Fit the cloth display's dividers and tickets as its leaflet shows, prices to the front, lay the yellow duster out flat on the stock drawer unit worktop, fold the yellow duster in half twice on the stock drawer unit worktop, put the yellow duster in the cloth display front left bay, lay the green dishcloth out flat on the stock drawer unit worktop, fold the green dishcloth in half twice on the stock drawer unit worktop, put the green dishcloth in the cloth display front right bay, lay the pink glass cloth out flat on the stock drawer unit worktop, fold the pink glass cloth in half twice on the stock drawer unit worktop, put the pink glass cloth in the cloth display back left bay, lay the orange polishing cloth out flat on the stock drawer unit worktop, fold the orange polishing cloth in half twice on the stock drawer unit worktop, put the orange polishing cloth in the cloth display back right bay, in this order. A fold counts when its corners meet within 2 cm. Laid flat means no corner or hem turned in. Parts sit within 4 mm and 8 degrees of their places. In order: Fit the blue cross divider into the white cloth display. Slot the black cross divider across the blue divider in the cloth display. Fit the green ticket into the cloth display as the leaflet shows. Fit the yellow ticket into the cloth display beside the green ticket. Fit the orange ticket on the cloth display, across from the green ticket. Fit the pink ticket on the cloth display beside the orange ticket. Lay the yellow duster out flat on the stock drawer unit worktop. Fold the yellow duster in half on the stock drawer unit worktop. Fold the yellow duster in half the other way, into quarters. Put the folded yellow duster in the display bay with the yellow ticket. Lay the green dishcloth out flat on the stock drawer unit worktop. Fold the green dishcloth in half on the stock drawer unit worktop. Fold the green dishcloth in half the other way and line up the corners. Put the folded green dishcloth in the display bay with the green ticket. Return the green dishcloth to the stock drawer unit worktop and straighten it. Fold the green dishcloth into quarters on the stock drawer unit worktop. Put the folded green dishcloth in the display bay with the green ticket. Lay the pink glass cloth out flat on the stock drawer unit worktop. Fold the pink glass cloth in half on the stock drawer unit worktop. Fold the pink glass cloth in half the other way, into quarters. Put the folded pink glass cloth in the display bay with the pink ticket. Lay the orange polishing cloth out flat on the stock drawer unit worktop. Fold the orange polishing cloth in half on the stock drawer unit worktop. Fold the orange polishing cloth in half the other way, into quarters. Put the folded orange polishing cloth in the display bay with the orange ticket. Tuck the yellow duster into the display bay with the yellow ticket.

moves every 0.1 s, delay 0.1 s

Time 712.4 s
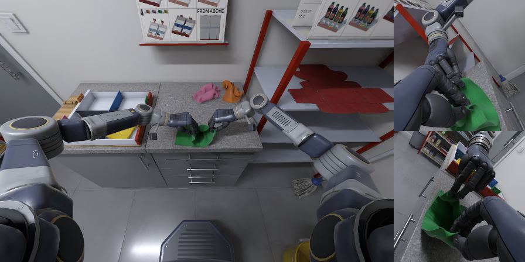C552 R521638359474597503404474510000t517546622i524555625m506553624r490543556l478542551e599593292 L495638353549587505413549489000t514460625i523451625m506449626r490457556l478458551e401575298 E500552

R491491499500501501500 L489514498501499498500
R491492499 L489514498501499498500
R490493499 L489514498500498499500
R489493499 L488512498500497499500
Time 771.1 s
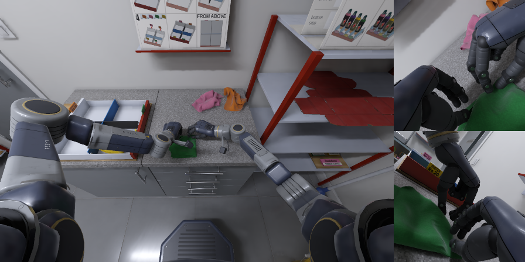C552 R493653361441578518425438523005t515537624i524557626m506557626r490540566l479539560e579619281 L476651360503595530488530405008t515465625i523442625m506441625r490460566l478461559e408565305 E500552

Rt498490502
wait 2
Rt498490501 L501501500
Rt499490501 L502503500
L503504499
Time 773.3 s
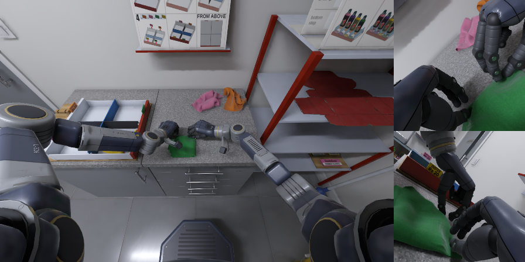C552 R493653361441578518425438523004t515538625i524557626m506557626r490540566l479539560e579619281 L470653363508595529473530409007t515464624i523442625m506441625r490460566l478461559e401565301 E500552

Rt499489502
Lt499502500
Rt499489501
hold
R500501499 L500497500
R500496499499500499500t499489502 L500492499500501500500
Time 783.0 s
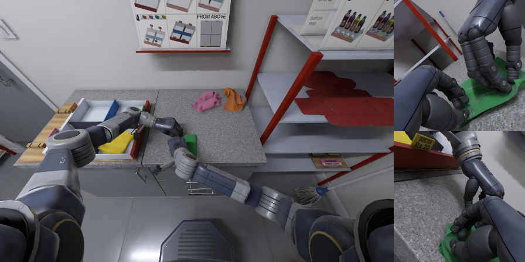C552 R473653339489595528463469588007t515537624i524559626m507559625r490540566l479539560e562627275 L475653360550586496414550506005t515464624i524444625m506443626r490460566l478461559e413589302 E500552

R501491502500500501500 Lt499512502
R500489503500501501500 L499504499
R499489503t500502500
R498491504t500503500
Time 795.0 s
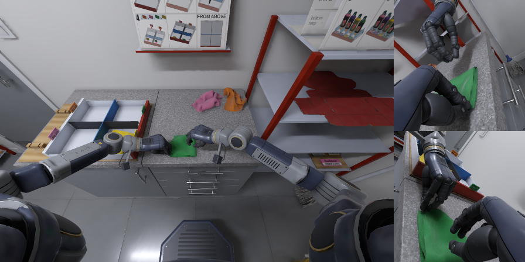C552 R495639340467593517418463543009t515535625i524558626m507559625r490540566l479539560e599608278 L466653336543589512414545476000t514458625i523454624m505451626r490460559l479460554e383586268 E500552

Lt501511500i501486502m501486500r500501504
Lt501504500i501494501m501494500r500500502
L501498499t500512500i500488500m500487500r500500502l500500502
Lt500512499i500485500m500489499
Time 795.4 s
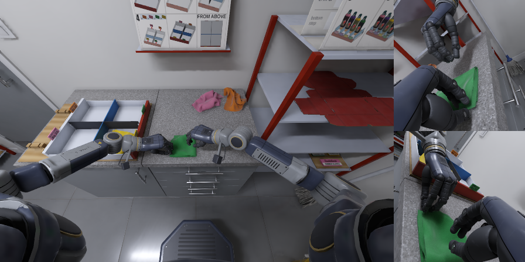C552 R495639340467593517418463543009t515535625i524558626m507559625r490540566l479539560e599608278 L466653336543589512414545476005t515464625i524445626m506442626r490461563l479461557e383586268 E500552

L500498501t500510500i500488500m500490500r500500502l500500502
L499499503i500494499
L499499504r500499501
L500500503
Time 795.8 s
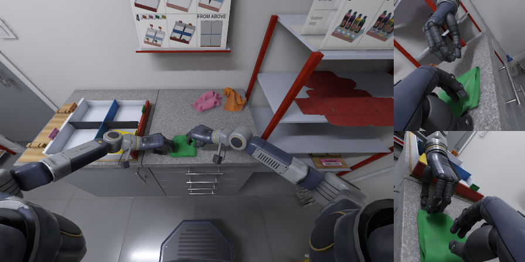C552 R495639340467593517418463543009t515535625i524558626m507559625r490540566l479539560e599608278 L465652338543589512414545476028t515475625i524432625m506431626r490460565l479461559e384586269 E500552

L500500501
hold
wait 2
L501499499t500498500m500502500
L501499500t500495499m500502499
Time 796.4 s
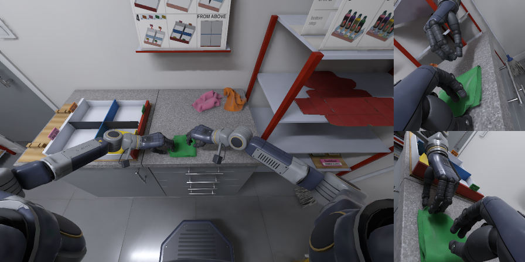C552 R495639340467593517418463543009t515535625i524558626m507559625r490540566l479539560e599608278 L465653338543589512414545476027t515474625i524432625m506432626r490460566l479461560e384586270 E500552

L501500500t501489497i499504499m500505498r500500499l500499498
L501500499t500497500i500504500m500504500r500500501l501500500
hold
L501500499t499504501i500498501m500499501l500500501
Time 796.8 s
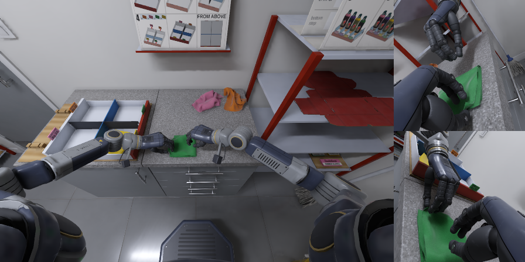C552 R495639340467593517418463543009t515535625i524558626m507559625r490540566l479539560e599608278 L465653338543589512414545476017t515468624i524435625m506436625r491460566l479461559e384586270 E500552

Lt500493498i499502499m500503498r500500499l500500499
Lt500500501i500501500m500501500r499500500l500499500
Lt500499500i500503500m500503500l500500501
Lt500501501i501502501m500501501l500500501
L501499499t500498499i500499500m499500500
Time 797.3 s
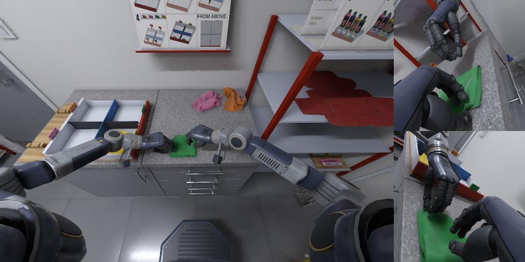C552 R495639340467593517418463543009t515535625i524558626m507559625r490540566l479539560e599608278 L465653338543589512414545476014t515467624i524438625m506439625r490460566l479461560e384586270 E500552

Lt501491498i500502499m500503499r500500498l500500498
Lt500499500i500501500m500501500r501500500l500500499
L501500499t500495498i500505499m500503499r500500498l500500499
Lt499502501i500503501m500502501r500500501l500500501
Lt500501500i500499500m500500501
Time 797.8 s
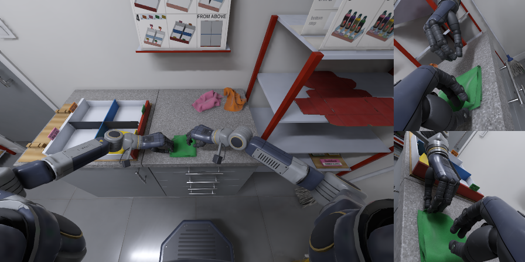C552 R495639340467593517418463543009t515535625i524558626m507559625r490540566l479539560e599608278 L466653338543589512414545476007t515462623i524440625m506441624r490460565l478461559e384586270 E500552

Lt501494499i499502499m500503499r500500499l501500499
Lt502485495i499507497m500507496r500500497l501500497
Lt502483494i499508497m499508496
Lr500500497l501500497
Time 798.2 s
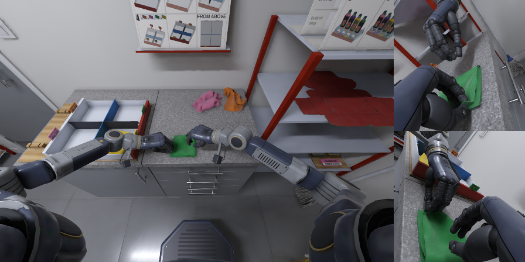C552 R495639340467593517418463543009t515535625i524558626m507559625r490540566l479539560e599608278 L466653338543589512414545476000t516457622i523444624m506444623r490460564l479461557e384586270 E500552

Lr500500497
Ll501499498
Li499506498r500500497l500500498
Lm500505498l500500498
Lr500499497l500500498
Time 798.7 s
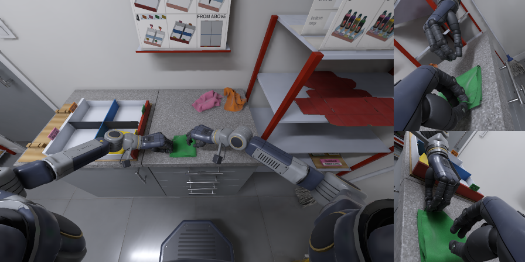C552 R495639340467593517418463543009t515535625i524558626m507559625r490540566l479539560e599608278 L466653338543589512414545476000t517455621i523443624m505446623r490460560l479460554e384586270 E500552

Lt500490496l500499498
Lr500499498
Lr500499499l500499499
Ll500499499
L501499499i499507498r499499499
L502497499r499499499
L502493499r500499499
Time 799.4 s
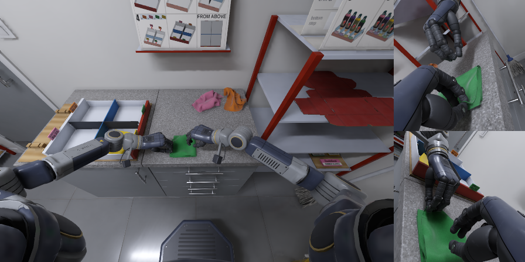C552 R495639340467593517418463543009t515535625i524558626m507559625r490540566l479539560e599608278 L466653338543589512414545476000t517455622i524444624m505447623r490458556l478459551e384586270 E500552

L503490499t500489495r500499499
L504489499m500505498
L507491499501499500500
L509494498
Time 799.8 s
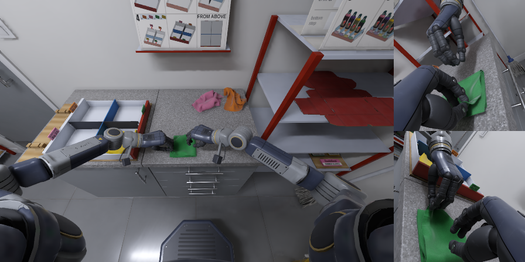C552 R495639340467593517418463543009t515535625i524558626m507559625r490540566l479539560e599608278 L468649338543589512414545476000t517455622i524444624m505447623r490457556l478459551e383583271 E500552

L511496498500498500500
L512498497500497500500
L510500497500496499500
L507503497501496499500
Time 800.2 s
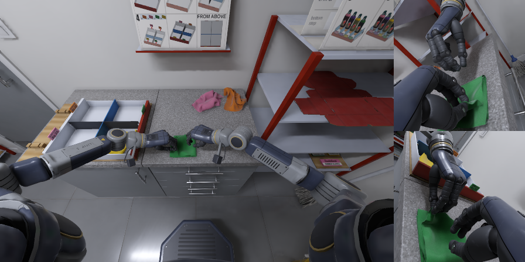C552 R495639340467593517418463543009t515535625i524558626m507559625r490540566l479539560e599608278 L472648338543589514415545472000t517455622i524444624m505447623r490457556l478459551e383583271 E500552

L503507498501496498500
L500509497501496497500
L498508497501496497500
L499506498501497498500
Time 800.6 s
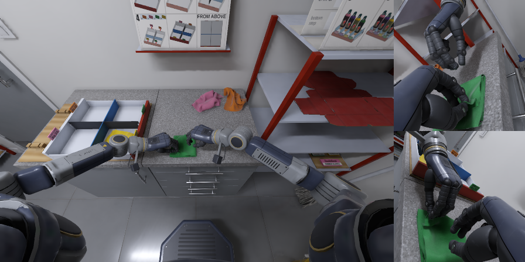C552 R495639340467593517418463543009t515535625i524558626m507559625r490540566l479539560e599608278 L473651337545587518419549468000t517455622i524444624m505447623r490457556l478459551e384589267 E500552

L500503499
hold
hold
R499501498501498501500m500499500 L500499498500500502500
